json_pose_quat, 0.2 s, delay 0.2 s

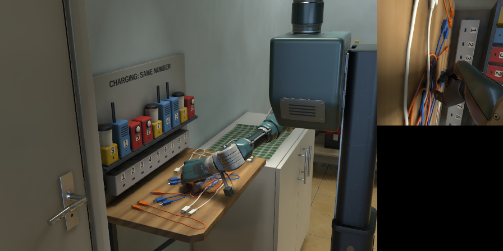R 451 -127 14, 48 -60 -64, 79 61 1, 3, tips 12 33 123, 18 59 125, 6 43 70, -10 41 62, -21 40 56. Base. Camera -146 1043 625, 43 -85 -29, -90 -44 -3
{"arm": {"position": [0.451, -0.127, 0.014], "rotation": [0.384, 0.402, 0.811, -0.182], "gripper": 0.003, "thumb": [0.012, 0.033, 0.123], "index": [0.018, 0.059, 0.125], "middle": [0.006, 0.043, 0.070], "ring": [-0.010, 0.041, 0.062], "little": [-0.021, 0.040, 0.056]}, "base": [0.000, 0.000, 0.000]}

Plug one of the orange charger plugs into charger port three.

{"arm": {"position": [0.450, -0.128, 0.012], "rotation": [0.383, 0.402, 0.812, -0.183], "gripper": 0.000, "thumb": [0.019, 0.054, 0.116], "index": [0.020, 0.039, 0.117], "middle": [0.006, 0.043, 0.066], "ring": [-0.010, 0.042, 0.058], "little": [-0.021, 0.040, 0.053]}}
